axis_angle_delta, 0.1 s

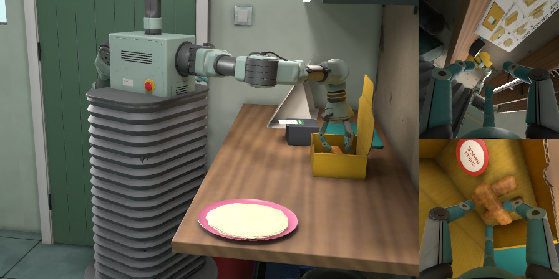R 137 -704 63, 4 -16 -99, 56 82 -11, 59, tips 0 -38 147, 32 19 147, -32 19 146. L 377 35 146, 10 -98 -14, 93 5 35, 58, tips 0 37 146, 32 -19 146, -32 -19 147. Base. Camera -1483 -1308 558, 79 55 -28, 57 -82 2

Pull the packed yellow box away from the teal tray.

right position: -0.1 1.3 5.2; rotation: 0.90 0.42 0.12 0.1; gripper: 5.7; thumb: 0.0 0.0 0.0; index: 0.0 0.0 0.0; middle: 0.1 -0.1 0.0
left position: 0.0 0.0 0.0; gripper: 5.8; thumb: 0.0 0.0 0.0; index: 0.1 0.0 0.0; middle: 0.0 0.0 0.0
base: 0.0 0.0 0.0
